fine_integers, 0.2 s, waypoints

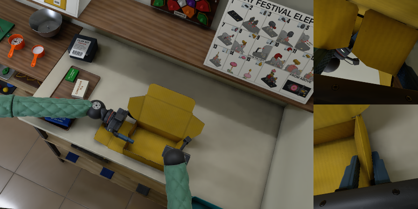R 786 -313 37, 46 11 -88, 24 -97 0, 23. L 744 -114 69, 20 -97 -13, 97 22 -12, 103. Camera 350 -406 1281, 41 22 -89, 60 -80 8
78636,-31259,3697,-29701,-3665,-7408,2256,74380,-11428,6863,10639,14950,-10855,10291

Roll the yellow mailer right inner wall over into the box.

78901,-31720,3031,-29696,-3663,-7394,1256,74259,-11393,6331,10826,14826,-10670,10105
